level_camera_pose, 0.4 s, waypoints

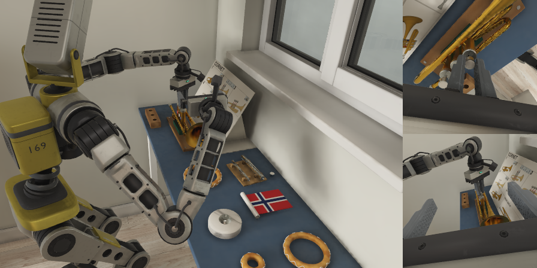R 0 415 933, -26 7 96, 97 -2 26, 110. L -65 603 1255, 0 100 0, -61 0 -79, 15. Base. Camera 763, 1 52 86, 100 -2 0
R500604483474507596597498526110 L484651564500600500439500421015 B500500500

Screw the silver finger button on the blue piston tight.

L484651564500600500400500503000
